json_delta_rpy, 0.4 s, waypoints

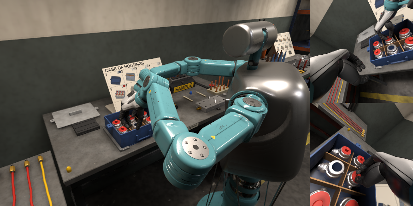R 606 117 938, 0 0 -100, 71 71 0, 5, tips 15 34 124, 22 54 125, 4 53 125. L 467 302 1032, 0 0 -100, -100 0 0, 22, tips 15 -28 124, 21 -65 126, 4 -66 126. Base. Camera 116 828 1463, 39 -80 -47, -90 -44 0

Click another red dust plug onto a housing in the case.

{"right": {"position": {"x": 0.0, "y": -0.3, "z": 4.3}, "rotation": {"roll": -0.1, "pitch": 0.0, "yaw": 0.1}, "grip": 0.00, "thumb": {"thumb_x": 1.6, "thumb_y": 13.1, "thumb_z": -4.0}, "index": {"index_x": -1.5, "index_y": -7.7, "index_z": -2.8}, "middle": {"middle_x": 0.4, "middle_y": -3.8, "middle_z": -1.8}}, "left": {"position": {"x": 0.9, "y": 0.4, "z": 0.3}, "thumb": {"thumb_x": -0.2, "thumb_y": 0.2, "thumb_z": 0.0}, "index": {"index_x": 0.1, "index_y": -0.7, "index_z": 0.0}, "middle": {"middle_x": 0.0, "middle_y": -0.3, "middle_z": 0.0}}, "base": {"forward": -0.1, "left": 0.1, "turn_left": 0.0}}
